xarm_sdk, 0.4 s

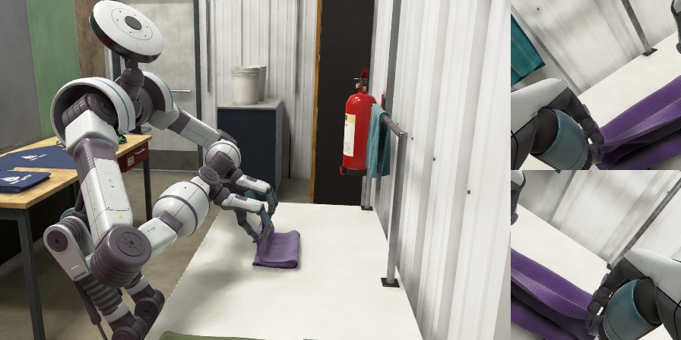R 544 -79 897, 28 1 -96, 96 2 28, 0, tips 23 51 151, 29 73 154, 6 70 153. L 544 117 896, 27 1 -96, -96 -2 -27, 0, tips 21 -54 151, 28 -72 154, 5 -66 152. Base. Camera 739 -1475 1502, -14 96 -26, 99 15 0
right.set_servo_cartesian([543.7, -79.3, 896.8, 163.9, -0.1, 91.3])
right.set_gripper_position(0)
right.move_thumb(23.3, 51.4, 150.9)
right.move_index(29.1, 73.1, 154.1)
right.move_middle(6.2, 70.0, 153.0)
left.set_servo_cartesian([543.8, 116.6, 896.3, -164.3, 0.1, -88.9])
left.set_gripper_position(0)
left.move_thumb(21.2, -54.2, 150.7)
left.move_index(27.8, -71.6, 154.0)
left.move_middle(5.1, -66.4, 151.8)
base.move(0.0, 0.0, 0.0)

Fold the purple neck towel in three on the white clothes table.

right.set_servo_cartesian([558.4, -79.1, 917.5, 162.8, -0.1, 91.3])
right.move_thumb(25.0, 76.6, 139.6)
right.move_index(29.5, 52.9, 145.5)
right.move_middle(6.7, 62.1, 149.0)
left.set_servo_cartesian([558.8, 117.2, 916.8, -163.2, 0.1, -88.9])
left.move_thumb(25.6, -78.4, 139.5)
left.move_index(28.6, -50.3, 145.0)
left.move_middle(5.9, -60.2, 149.0)
